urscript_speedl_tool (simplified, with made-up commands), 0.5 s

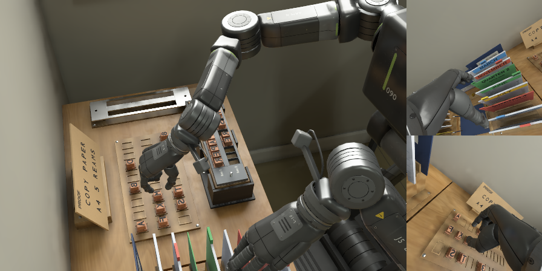R -101 904 631, 1 100 1, -97 1 -23, 14, tips 15 26 124, 15 68 126, 6 43 74, -10 40 66, -22 39 60. L 105 691 342, 0 100 0, 93 -1 37, 96, tips 15 12 123, 21 -106 124, 4 -106 125, -13 -107 122, -28 -104 102. Base. Camera 1015, 0 75 66, 100 -1 0

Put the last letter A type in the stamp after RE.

right: speedl(in_tool([0.067, 0.100, 0.094, 0.00, 0.00, 0.00]), a=5)
right: rq_move(217)
right: set_thumb([0.000, 0.000, 0.000])
right: set_index([0.000, 0.000, 0.000])
right: set_middle([0.000, 0.000, 0.000])
right: set_ring([0.000, 0.000, 0.000])
right: set_little([0.000, 0.000, 0.000])
left: speedl(in_tool([-0.002, 0.000, 0.001, 0.00, 0.00, 0.00]), a=5)
left: rq_move(0)
left: set_thumb([0.000, 0.000, 0.000])
left: set_index([0.000, 0.000, 0.000])
left: set_middle([0.000, 0.000, 0.000])
left: set_ring([0.000, 0.000, 0.000])
left: set_little([0.000, 0.000, 0.000])
set_base([0.000, 0.000, 0.000])
